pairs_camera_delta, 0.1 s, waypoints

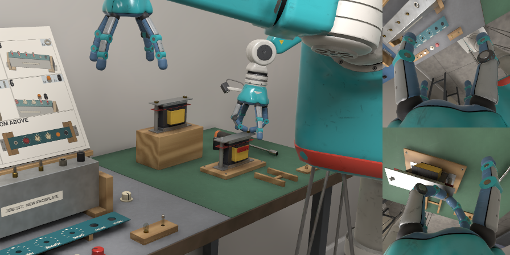R 152 12 1486, -15 98 13, 95 10 29, 5, tips 0 -9 111, 79 0 120, 0 10 111, -81 0 119. L -112 -120 972, -3 97 25, 49 -21 85, 126, tips 0 73 123, 73 0 123, 0 -73 123, -73 0 123. Base. Camera 1324, 3 -97 -25

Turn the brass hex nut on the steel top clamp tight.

R: position x=+0 y=+1 z=-1 rotation rx=-4.5 ry=+28.9 rz=+3.9 grip=-5 thumb thumb_x=+0 thumb_y=+9 thumb_z=-7 index index_x=-3 index_y=+0 index_z=+1 middle middle_x=+0 middle_y=-13 middle_z=-9 ring ring_x=+3 ring_y=+0 ring_z=+2 | L: position x=+0 y=+0 z=+0 | base forward=+0 left=+0 turn_left=+0.0
